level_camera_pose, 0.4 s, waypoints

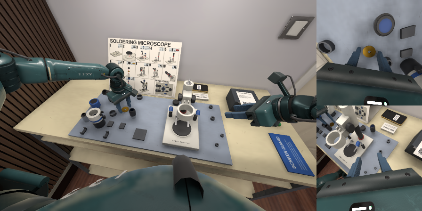R 269 324 284, -42 71 57, 81 0 59, 47. L -176 465 434, 0 100 0, -65 0 -76, 48. Base. Head 10 46. Camera 1341, 0 72 70, 100 0 0
R567581321458571557581500559047 L456616358500600500435500424048 B500500500 E500500

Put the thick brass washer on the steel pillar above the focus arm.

L456617359500600500436500423048 E499500
